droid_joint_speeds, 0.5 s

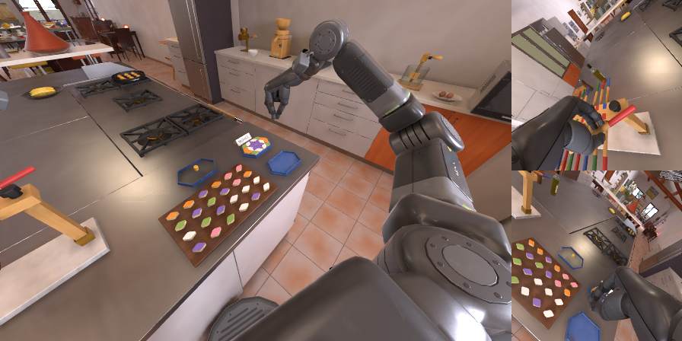R joints 83 65 -52 97 90 -85 1, 479 -332 347, 0 0 -100, 87 50 0, 0, tips 14 41 124, 24 48 125, 6 51 125, -9 41 63, -21 40 57. L joints 119 53 -101 107 67 -105 90, 480 330 345, 1 12 -99, -69 -72 -10, 7, tips 15 -36 124, 25 -58 125, 6 -58 125, -10 -43 55, -22 -42 51. Torso joints 389. Base. Head -28 45. Camera 64 -40 604, 62 -33 -71, -47 -88 0

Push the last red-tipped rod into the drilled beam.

[0.00, 0.00, 0.00, 0.00, 0.00, 0.00, 0.00, 1.00, 0.000, 0.000, 0.000, 0.000, 0.000, 0.000, 0.000, 0.000, 0.000, 0.000, 0.000, 0.000, 0.000, 0.000, 0.000, 0.00, 0.00, 0.00, 0.00, 0.00, 0.00, 0.00, 1.00, 0.000, 0.000, 0.000, 0.000, 0.000, 0.000, 0.000, 0.000, 0.000, 0.000, 0.000, 0.000, 0.000, 0.000, 0.000, 0.000, 0.004, -0.020, -0.470, 0.00, 0.00]
